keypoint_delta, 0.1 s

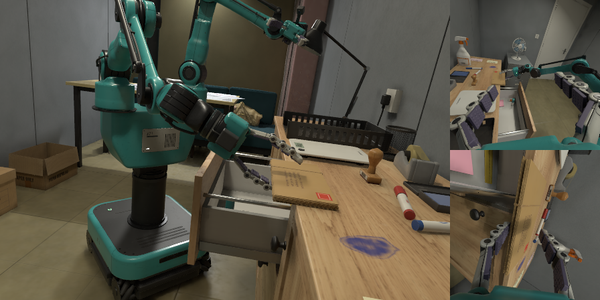R 144 198 584, 89 44 -11, 44 -90 -5, 66. L 192 -131 1101, -39 15 -91, -85 -43 29, 116. Camera 1020, 3 27 96, 99 -11 0

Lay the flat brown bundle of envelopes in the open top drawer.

R499475501510482499491520501 L500500500499500501499499501
